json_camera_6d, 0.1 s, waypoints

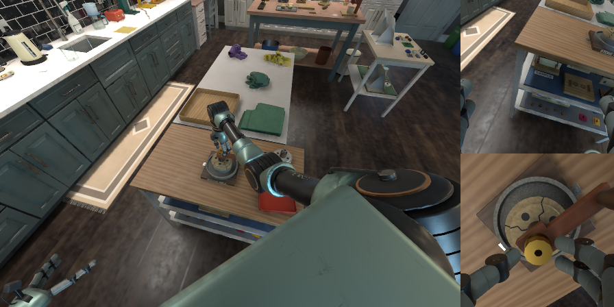R -47 -19 868, 0 62 79, 64 60 -47, 35, tips 0 -26 144, 12 26 146, -12 26 146. L -507 351 564, 17 -37 92, 98 -4 -19, 126, tips 0 75 145, 12 -74 147, -12 -74 147. Base. Head -30 52. Camera 841, 0 -61 -79
{"right": {"position": [-0.047, -0.019, 0.868], "rotation": [0.768, -0.505, 0.392, 0.640, 0.604, -0.475], "gripper": 0.035, "thumb": [0.000, -0.026, 0.144], "index": [0.012, 0.026, 0.146], "middle": [-0.012, 0.026, 0.146]}, "left": {"position": [-0.507, 0.351, 0.564], "rotation": [-0.110, -0.930, -0.352, 0.980, -0.043, -0.195], "gripper": 0.126, "thumb": [0.000, 0.075, 0.145], "index": [0.012, -0.074, 0.147], "middle": [-0.012, -0.074, 0.147]}, "base": [0.000, 0.000, 0.000], "head": [-0.524, 0.908]}

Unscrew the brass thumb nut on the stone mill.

{"right": {"position": [-0.047, -0.015, 0.874], "rotation": [0.768, -0.506, 0.393, 0.641, 0.604, -0.473], "gripper": 0.037, "thumb": [0.000, -0.028, 0.146], "index": [0.012, 0.027, 0.147], "middle": [-0.012, 0.027, 0.147]}, "left": {"position": [-0.507, 0.351, 0.564], "rotation": [-0.109, -0.929, -0.352, 0.980, -0.042, -0.194], "gripper": 0.126, "thumb": [0.000, 0.075, 0.145], "index": [0.012, -0.074, 0.147], "middle": [-0.012, -0.074, 0.147]}, "base": [0.000, 0.000, 0.000], "head": [-0.517, 0.910]}
